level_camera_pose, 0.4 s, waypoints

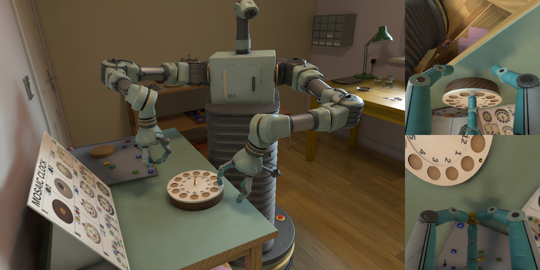R -203 479 888, -1 100 0, -97 -1 -26, 18, tips 0 -16 132, 15 8 132, -14 8 132. L 71 528 789, -39 92 12, 20 20 -96, 80, tips 0 48 147, 42 -24 147, -41 -24 147. Base. Camera 1368, -2 39 92, 100 6 0
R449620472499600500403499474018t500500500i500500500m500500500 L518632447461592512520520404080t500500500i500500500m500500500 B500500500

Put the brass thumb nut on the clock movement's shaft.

R479620460500600500408500461003t500509494i484493489m514491489
